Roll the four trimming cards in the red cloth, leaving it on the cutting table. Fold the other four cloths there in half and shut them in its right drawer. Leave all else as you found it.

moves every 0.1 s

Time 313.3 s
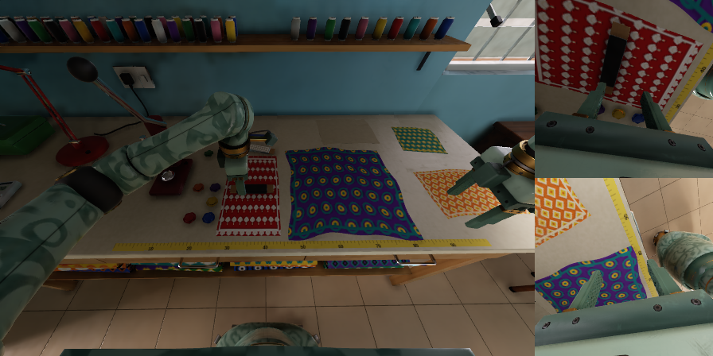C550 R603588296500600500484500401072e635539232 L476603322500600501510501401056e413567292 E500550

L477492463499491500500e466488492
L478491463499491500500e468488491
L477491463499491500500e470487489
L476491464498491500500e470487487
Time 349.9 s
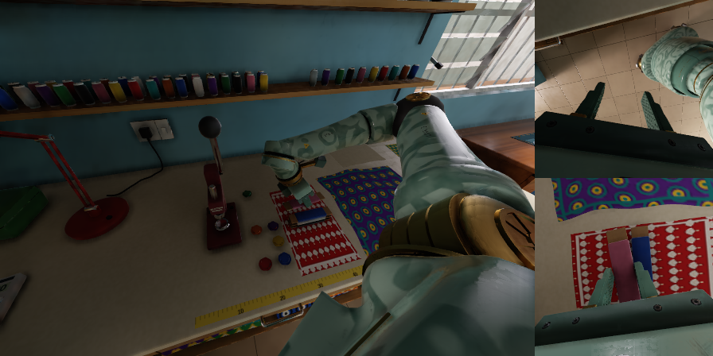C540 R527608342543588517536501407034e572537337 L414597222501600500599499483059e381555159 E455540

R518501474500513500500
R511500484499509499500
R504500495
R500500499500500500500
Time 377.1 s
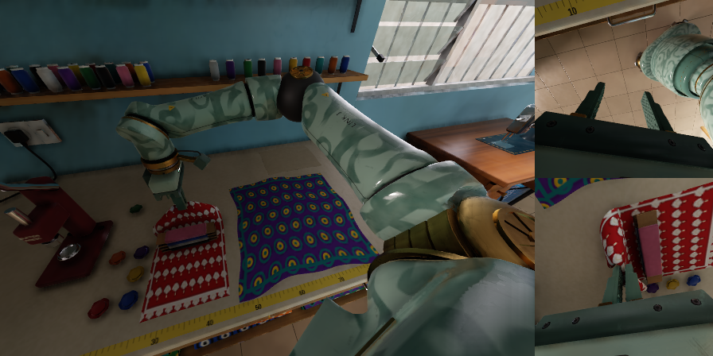C540 R441593323500600500527500404007e511526334 L416599220504600496598495483059e382546157 E455540

Re500504502 L500509501e498509502
L500507501e499506503
L500504500e499504500
hold
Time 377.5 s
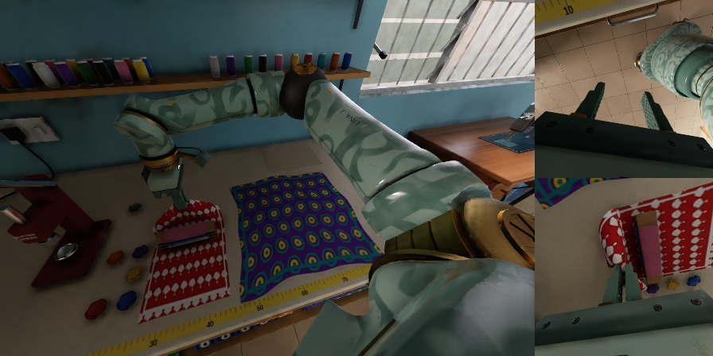C540 R441590322500600500527500404007e512525334 L417600219505600496598495483059e382547157 E455540

hold
hold
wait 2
E514497
E542490
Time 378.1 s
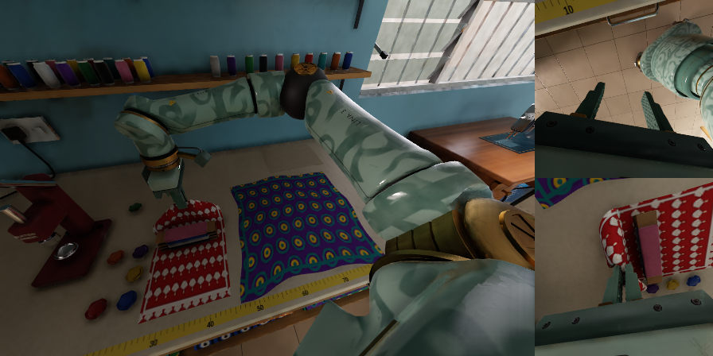C540 R442591323500600500526500403007e513525334 L417600220505600496598495482059e381547158 E456540

E576482
E599476
E605475
L501500499499500500500 E589478
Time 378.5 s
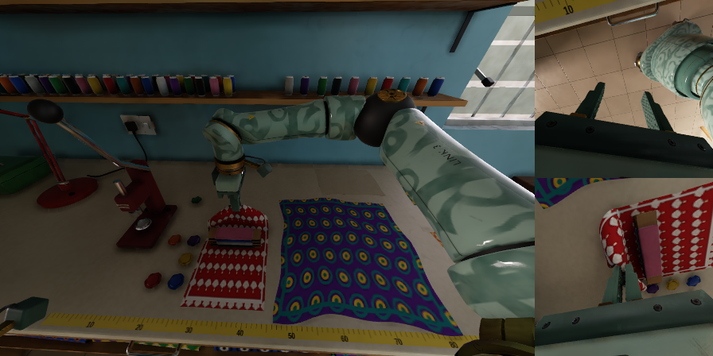C535 R481593335500600500490500401007e551527320 L420603248503600494585495448059e365549203 E477535

E557486
hold
hold
hold
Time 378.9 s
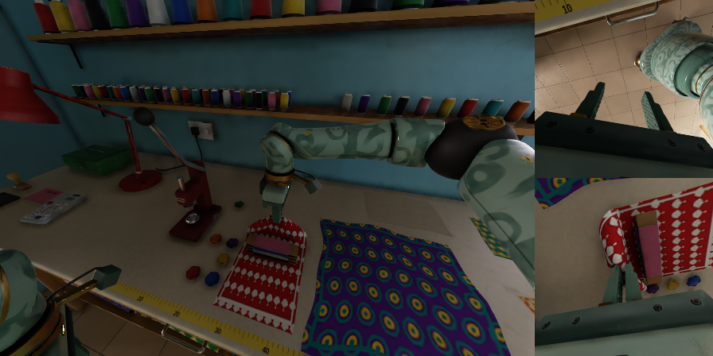C532 R503594336500600500470500404007e569528307 L427604262501600493574494433059e364550229 E488532

hold
hold
hold
R499497496505500499500
R498495493511500497500
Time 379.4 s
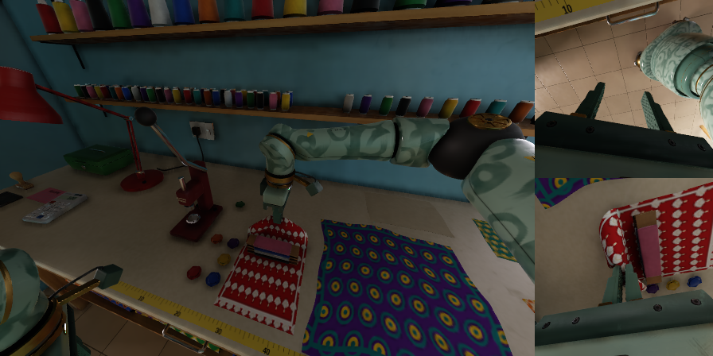C532 R503593335501600505470505405007e570528307 L427604262501600493573494432059e364550229 E488532

R498494492513500496500
R497494492513500496500
R497495492513500496500
R498497491512500496500
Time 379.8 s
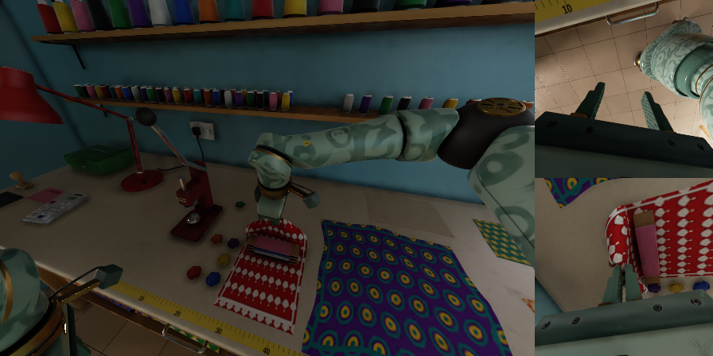C532 R502591331507597525471526408007e568523306 L427604262501600493573494432059e364551229 E488532

R498498490512500496500
R497499490513500495500
R497499490512500496500
R497499489512500496500
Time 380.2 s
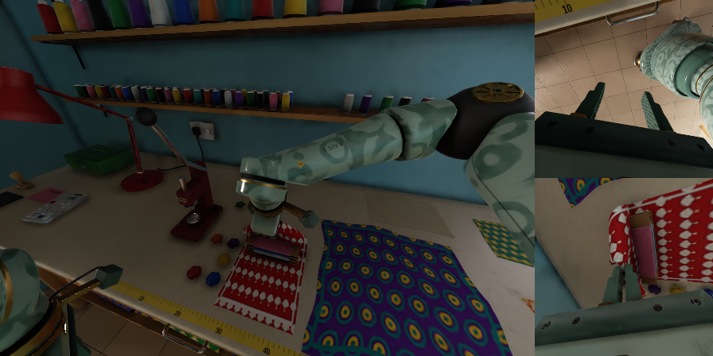C532 R501591328512591540473542413007e563518305 L427604262501600493573494432059e364551230 E488532

R497501490513500496500
R497503490513500496500
R497504491512500496500
R497504491512500496500
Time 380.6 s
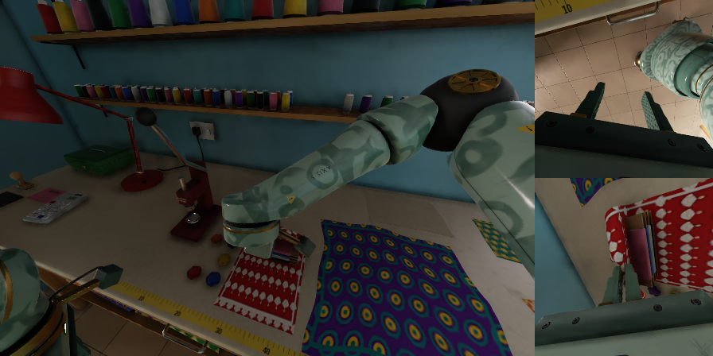C532 R500592324517580557476559423006e554515304 L427604262501600493573494432059e364551230 E488532

R497504491513500496500
R498505490513500496500
R498506491513500496500
R497508492513500496500
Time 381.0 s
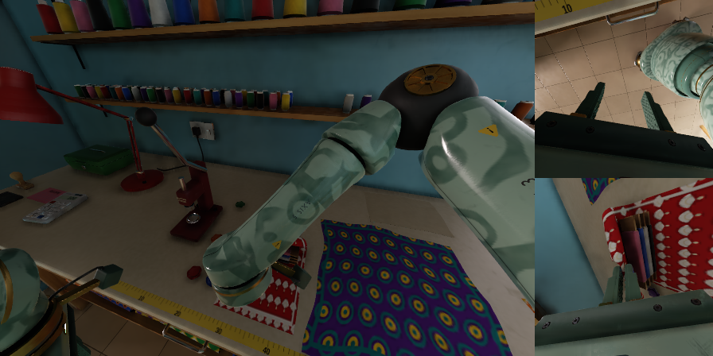C532 R498595320522565573481576438006e540513301 L427604262501600493573494432059e364551230 E488532

R497508492513500496490
R498507492511501496500
R499504495507501498500
hold
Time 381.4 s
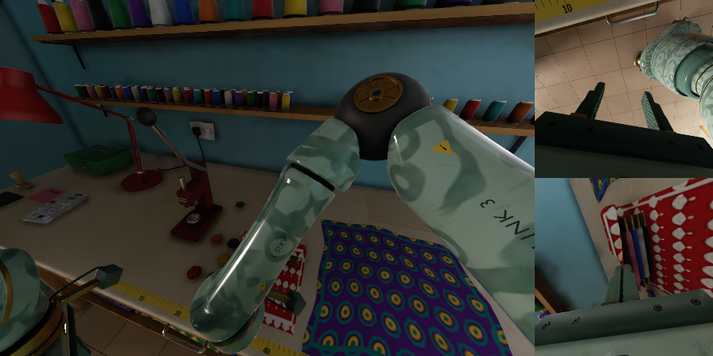C532 R498598317525553581484585450002e527515298 L427604263501600493573494432059e364551230 E488532

hold
R500500499
R500500499
hold
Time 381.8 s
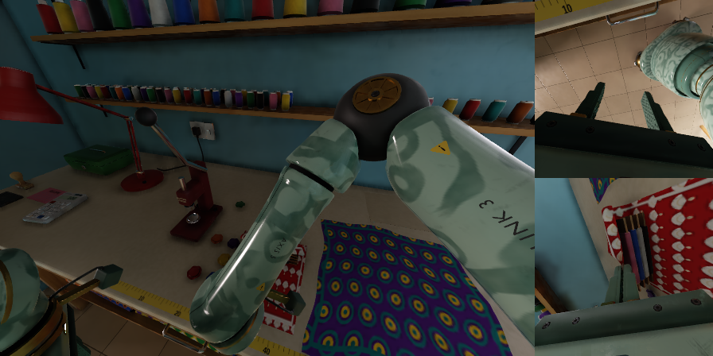C532 R498598317525553581484585449002e527515298 L427604263501600493573494432059e364551230 E488532

hold
hold
hold
hold
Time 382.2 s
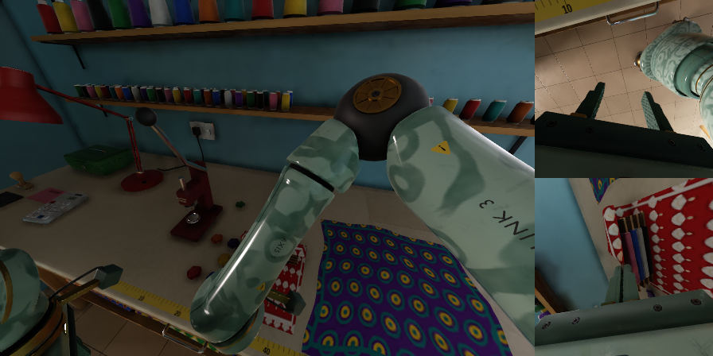C532 R498598317525553581484585449002e527515298 L427604262501600493573494432059e364551230 E488532

hold
hold
R500503498500500499500
R500506497
R499507496500499499500
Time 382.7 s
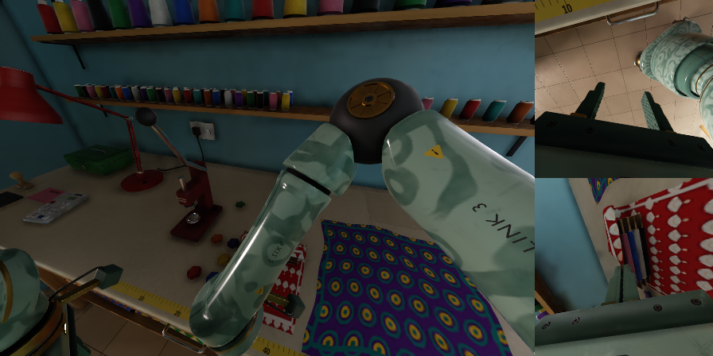C532 R497599317525553581484585449002e526516298 L427604262501600493573494432059e364551230 E488532

R499507496
R500508497
R500507498
R500504498
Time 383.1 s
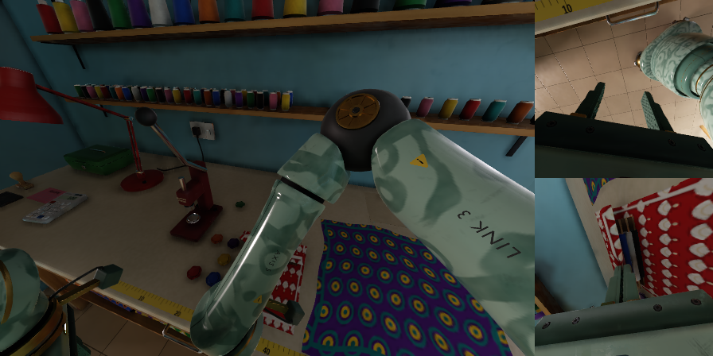C532 R497603315525553581485585449002e524519298 L427604262501600493573494432059e364551230 E488532

hold
hold
hold
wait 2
R500499500500500500510
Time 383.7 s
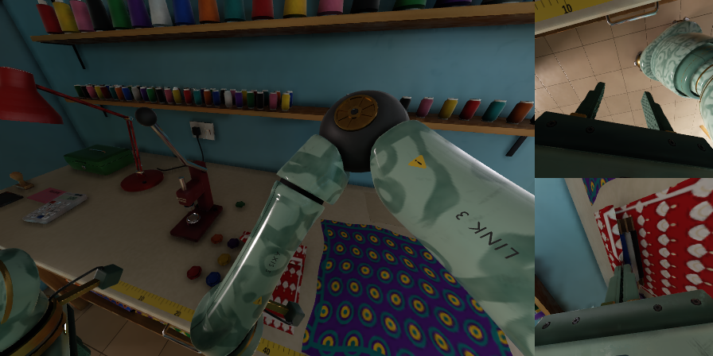C532 R497603315525553581485585449002e523519298 L427604262501600493573494432059e364551230 E488532

R500499500500500500508
hold
hold
R500500499500500500510
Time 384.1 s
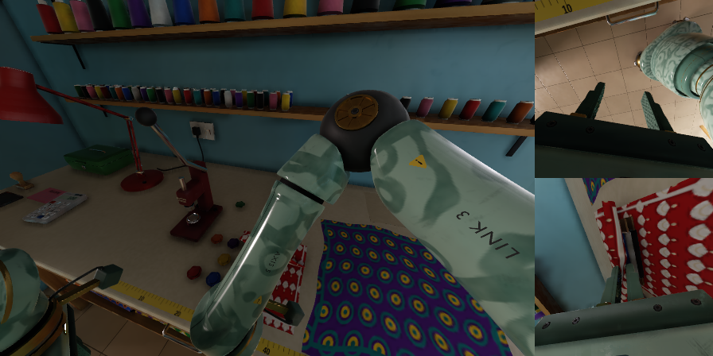C532 R497603315525553581485585449010e523519298 L427604262501600493573494432059e364551230 E488532

hold
hold
hold
R499499497
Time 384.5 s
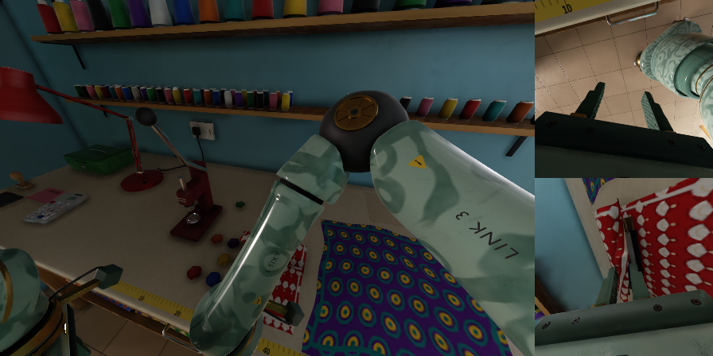C532 R497603315525553581485585449020e523519298 L427604262501600493573494432059e364551230 E488532

R498498492
R497497489500500500504
R497496489
R498495492497500501500
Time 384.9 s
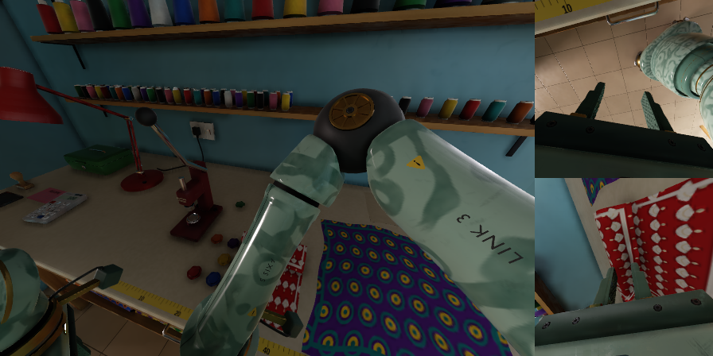C532 R496602311525554581485584448024e521519296 L427604263501600493573494432059e364551230 E488532

R499494496491501503500
R500494498487501505504
R500493499485500505500
R500493500485500505500
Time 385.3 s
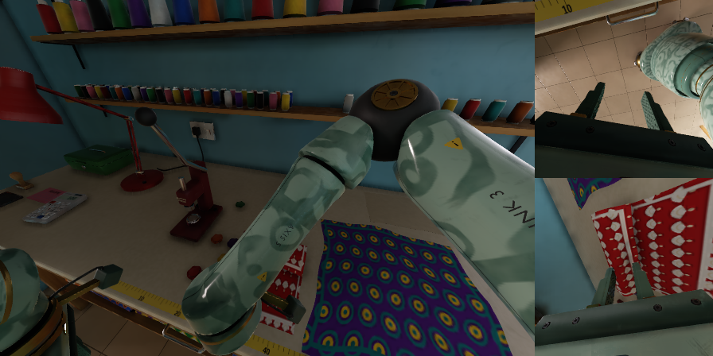C532 R495599310521570568480572433028e532517300 L427604262501600493573494432059e364551230 E488532

R500492501485500505500
R501492501485500505503
R501492502485500505500
R501493503485500505500
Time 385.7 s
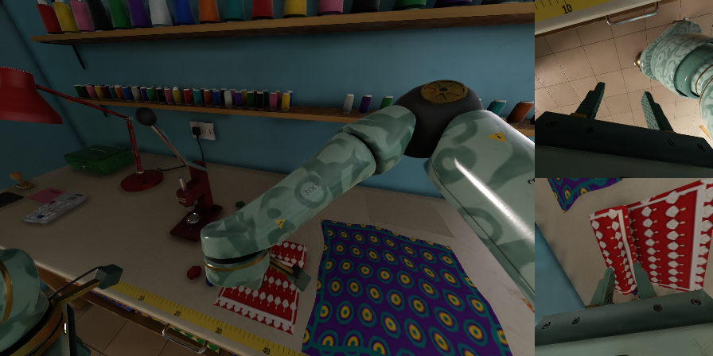C532 R496596311516585550475553419031e547518304 L427604262501600493573494432059e364551230 E488532

R501492503485500505500
R502492503485500505503
R502492504485500505500
R502492504485500505500
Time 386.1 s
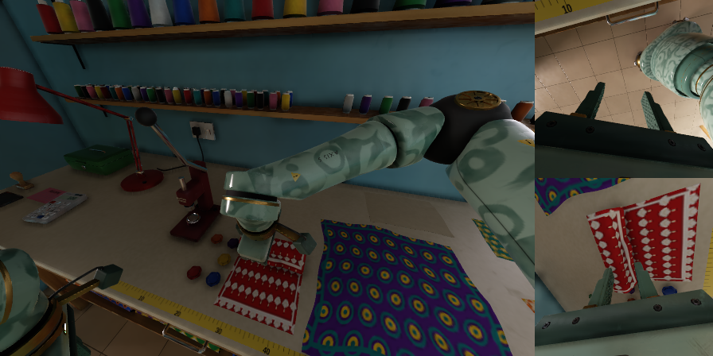C532 R496592313509595529472531409034e559521306 L427604262501600493573494432059e364551229 E488532

R501491503485500505500
R501493502489500504500
R501497501495500502500
R500499500499500500503
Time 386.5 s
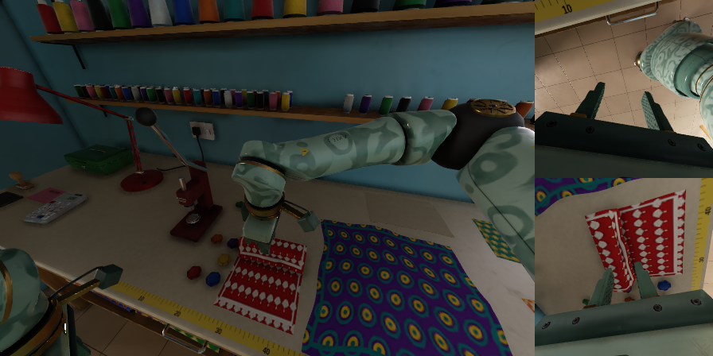C532 R496590313505599517471517406034e565523306 L427604262501600493573494432059e364551229 E488532

hold
hold
hold
hold
R497506489497500501497
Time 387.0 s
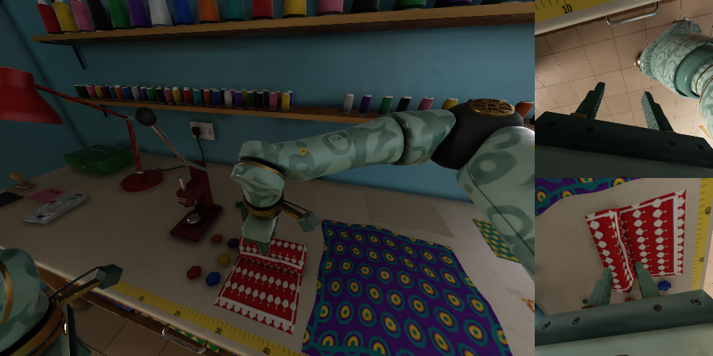C532 R496590314505598517471517406037e565523306 L427604262501600493573494432059e364551230 E488532

R494512480495500501500
R494515476494500501495
R494514477494500502495
R493514477494500502500
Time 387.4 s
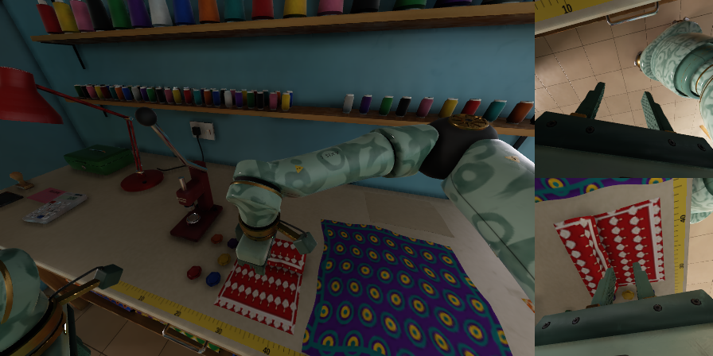C532 R493597303503600507470508405029e563528308 L427604262501600493573494432059e364551230 E488532

R493515478494500502500
R494516479495499502500
R495518481496499502500
R496520485
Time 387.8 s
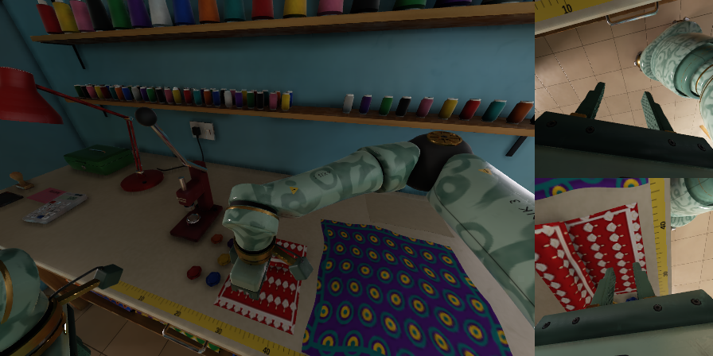C532 R491604294500600501471501404029e561535310 L427604263501600493573494432059e364551230 E488532

R497522488499500500497
R497523491499500500497
R498523494
R500515497
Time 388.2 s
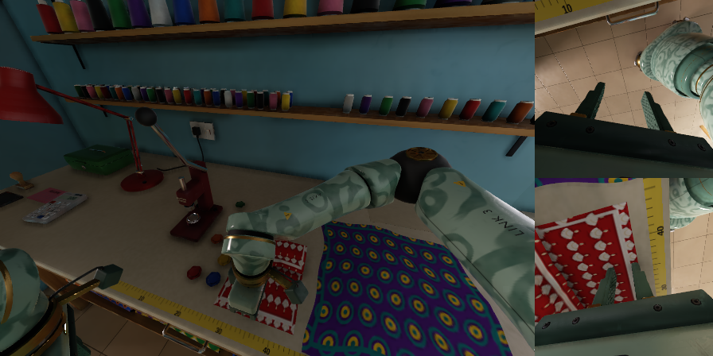C532 R490614291500600499471500404026e558542310 L427604262501600493573494432059e364551230 E488532

hold
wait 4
R500500500
R500501500
R500502500
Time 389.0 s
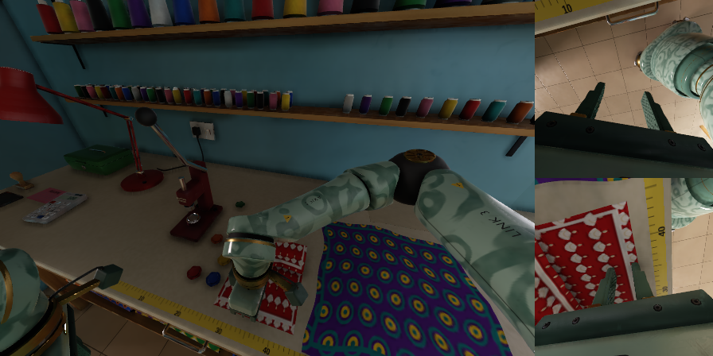C532 R490615291500600499471500404026e558543310 L427604262501600493573494432059e364551230 E488532

R500502499
R500502499
R500502500
R501503500
hold
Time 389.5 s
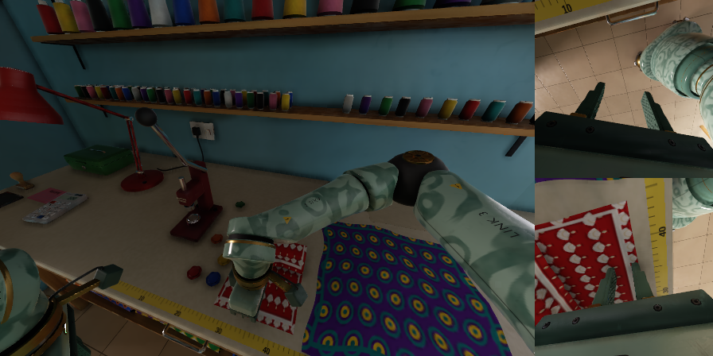C532 R490616291500600500471500404026e557543311 L427604263501600493573494432059e364551230 E488532

R501502500501500500497
hold
R501502501500500500496
R501502502
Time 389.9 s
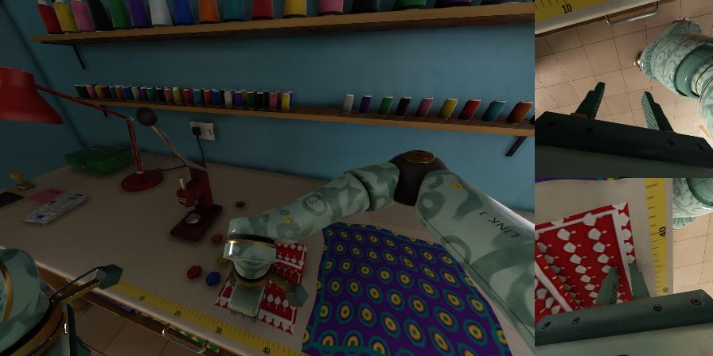C532 R490616291500600500471500404020e558543311 L427604263501600493573494432059e364551230 E488532

R501502502500501500496
R501502502
R501502502500500499496
hold
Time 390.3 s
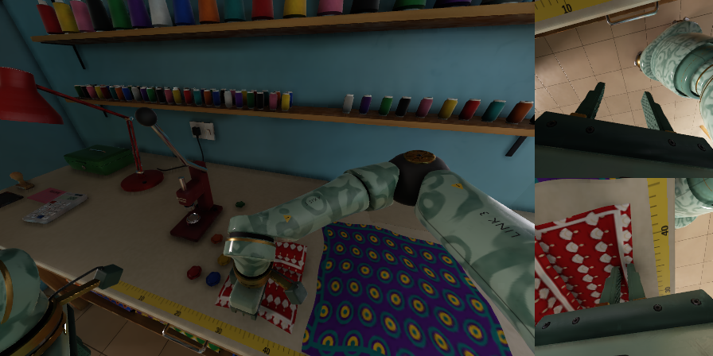C532 R490616292500600499471500404012e558543311 L427604263501600493573494432059e364551230 E488532

R501502502501500500497
hold
R502502502500500500497
hold
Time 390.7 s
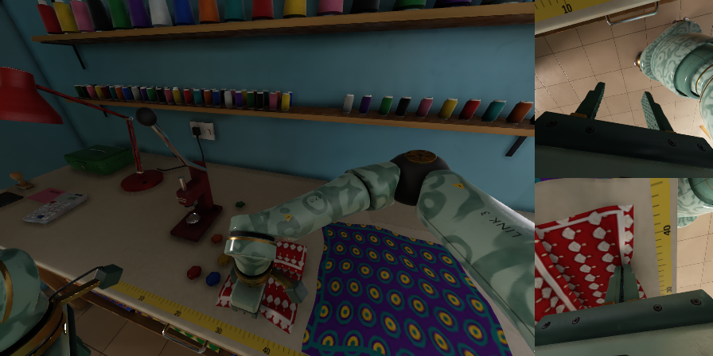C532 R490616293500600500471500404002e558543311 L427604263501600493573494432059e364551230 E488532

R501503501
R501502502
hold
hold
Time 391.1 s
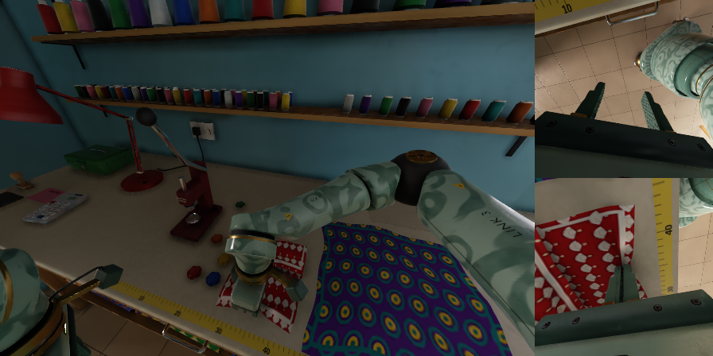C532 R490616293500600500471500404002e559543311 L427604263501600493573494432059e364551230 E488532

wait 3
R501503500
hold
hold
R501495502
R502489505
R502485505500500500495 L500499500
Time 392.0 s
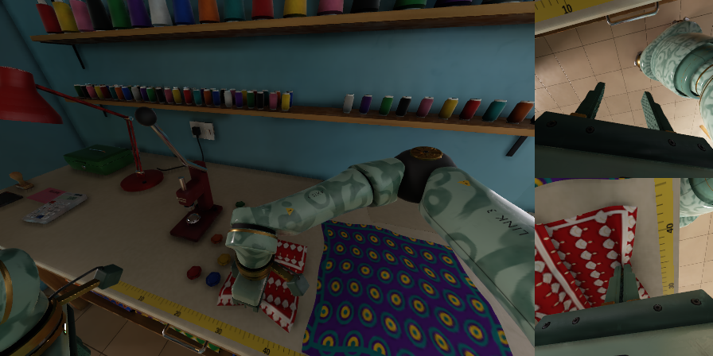C532 R491613294500600500471500404002e559541310 L427604262501600493573494432059e364551229 E488532

R502485504
R502484505
R502485505
R502485506
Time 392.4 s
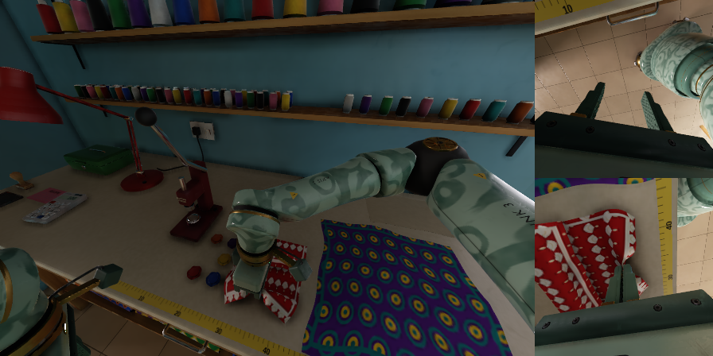C532 R492606297500600500471500404002e561537310 L427604263501600493573494432059e364550230 E488532

R502485506
R502485508
R503487508
R504488509
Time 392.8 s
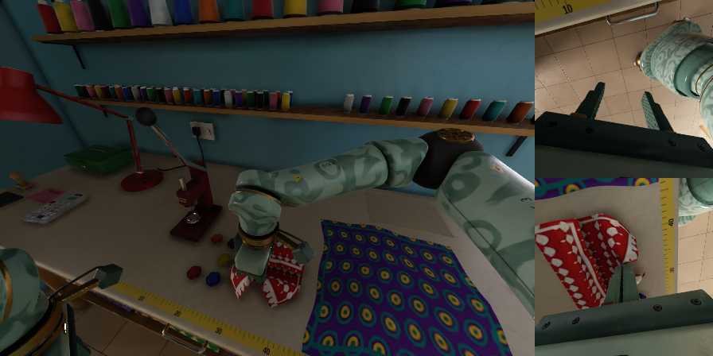C532 R492601300500600500471500404002e563533309 L427604263501600493573494432059e364551230 E488532

R504488510
R504489511
R504489511
R504490512
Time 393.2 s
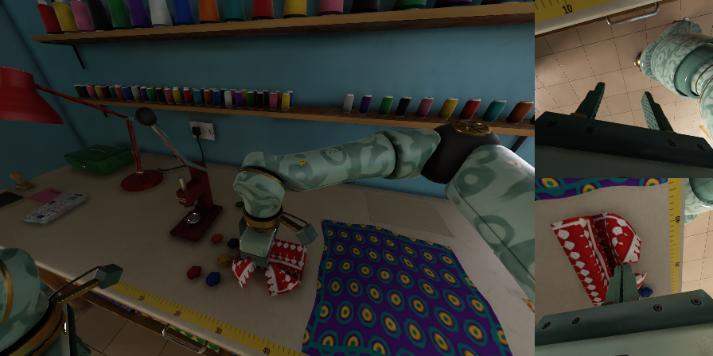C532 R494596305500600500471500404002e566530308 L427604263501600493573494432059e364551230 E488532

R504491512
R504492512498500501500
R504493513496500502500
R504494512493500502500
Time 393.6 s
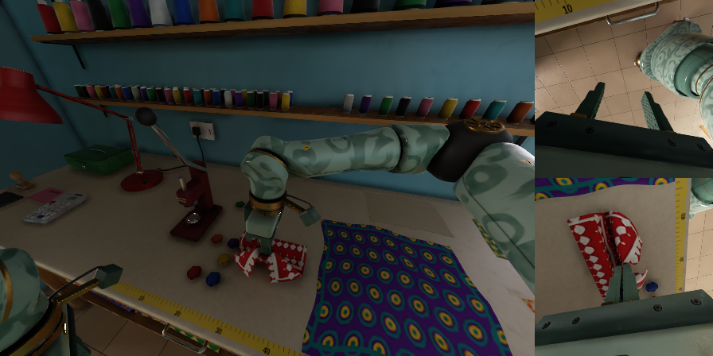C532 R496593310499600496471496404002e568529308 L427604263501600493573494432059e364551230 E488532

R504494511490500503500
R504495511489500504500
R504497511489500504500
R504498510489500504500
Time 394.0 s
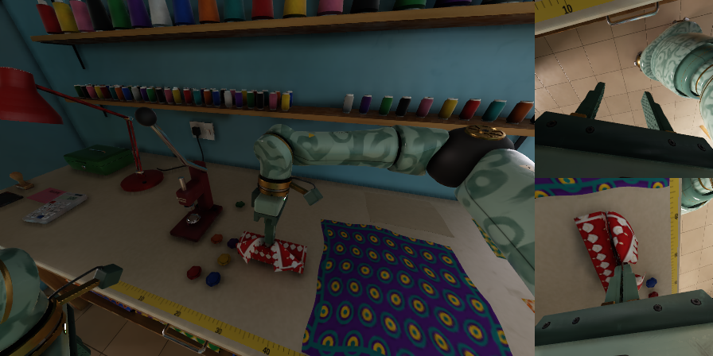C532 R497591315494598481471480406002e571532308 L427604263501600493573494432059e364551230 E488532

R504499510488500504500
R504500511488500504500
R503500510489500503500
R502499506493500502500
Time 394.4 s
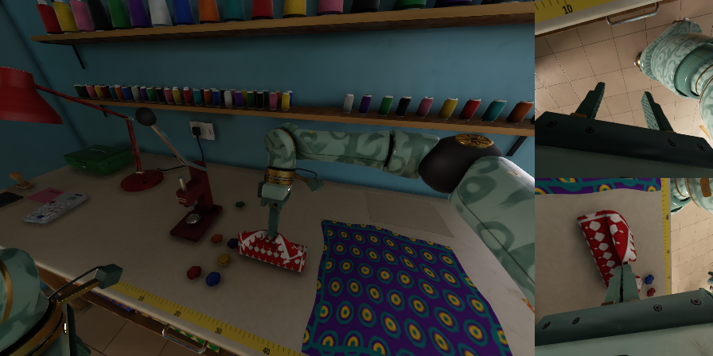C532 R499591321488592462473460412002e570535308 L427604263501600493573494432059e364550229 E488532

hold
hold
R500500499500500500500
hold
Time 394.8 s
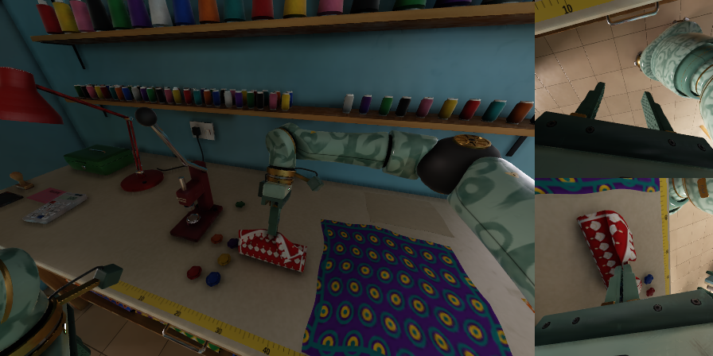C532 R499591321488591461473460413002e570536309 L427604263501600493573494432059e364550230 E488532

hold
hold
hold
hold
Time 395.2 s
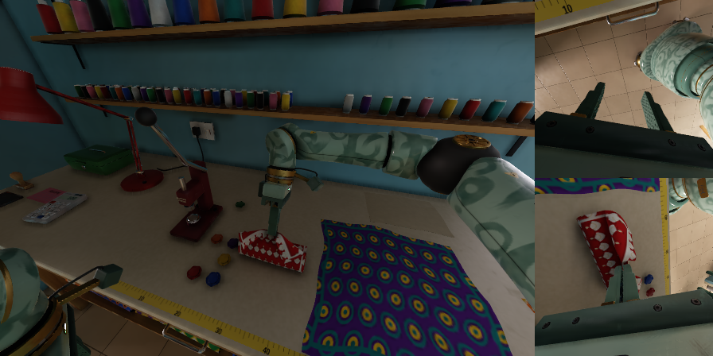C532 R499591321488591461473460413002e570536309 L427604263501600493573494432059e364551230 E488532

hold
hold
hold
hold
hold
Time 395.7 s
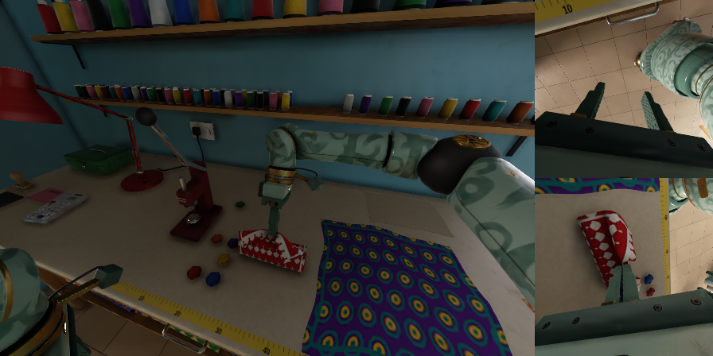C532 R499591321488591461473460413002e570536309 L427604263501600493573494432059e364551230 E488532

R501501503495500501500
R502503507491500502500
R503504508490500503500
R503504508490500504500
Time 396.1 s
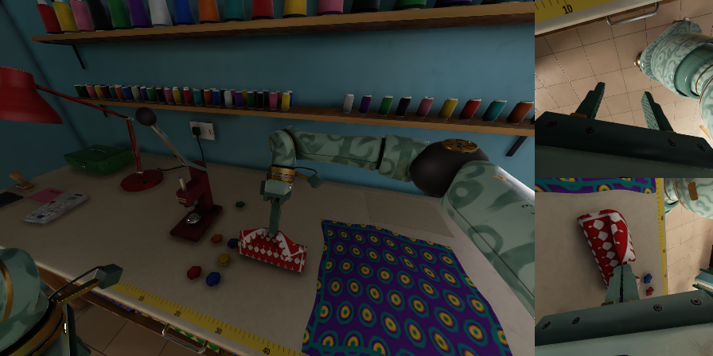C532 R499592323486587454474452416002e568538309 L427604263501600493573494432059e364550230 E488532

R503503508489500504500
R502504508490500503500
R502506507491500502500
R502507506492500502500
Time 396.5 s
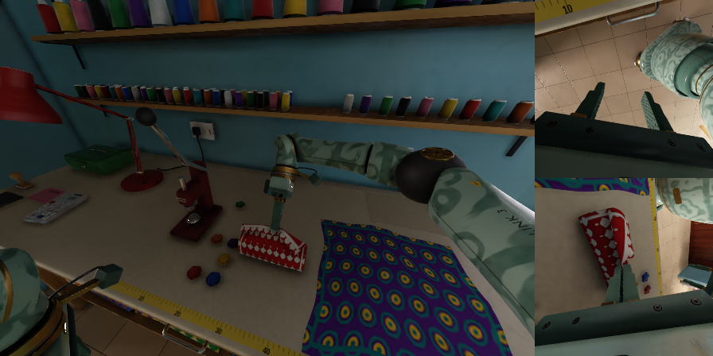C532 R501594327482577439477437426002e562542310 L427604263501600493573494432059e364550229 E488532

R503508505492500502500
R502508505493500503500
R502509504494500502500
R502510504496500501500
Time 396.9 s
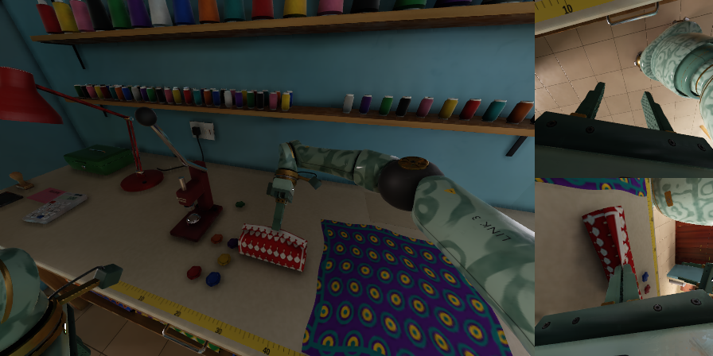C532 R501598329479569431479428434002e557546311 L427604263501600493573494432059e364550230 E488532

R501510504
R501510503499500500500
R501506501
R501502500
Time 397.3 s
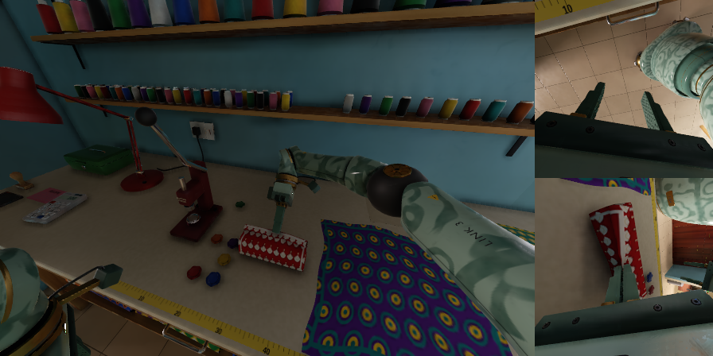C532 R502602331479568430480426435002e553549310 L427604263501600493573494432059e364550229 E488532

hold
hold
hold
hold
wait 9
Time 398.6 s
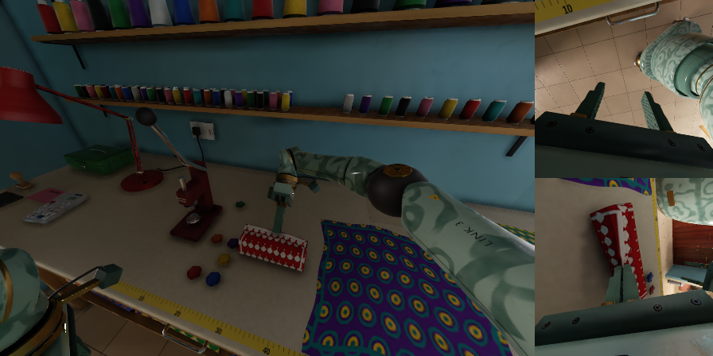C532 R502602331479568430479427435002e553549310 L427604263501600493573494432059e364551230 E488532

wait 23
R500501500500500500510
R500503501500500500514
R501503501
R501502502
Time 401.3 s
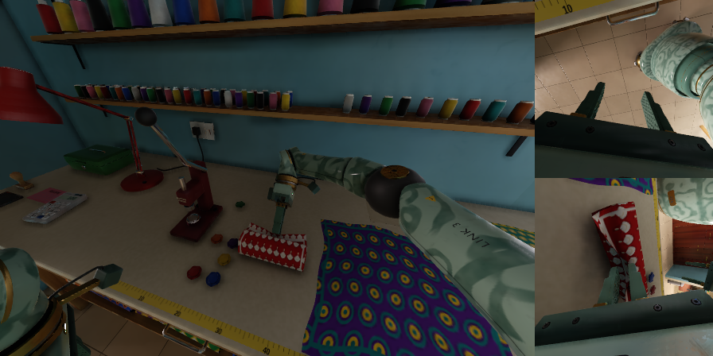C532 R502603331479568430479427435016e552550310 L427604263501600493573494432059e364550229 E488532

R502501505
R503499508500500500504
R503497509
R502495508501500500507
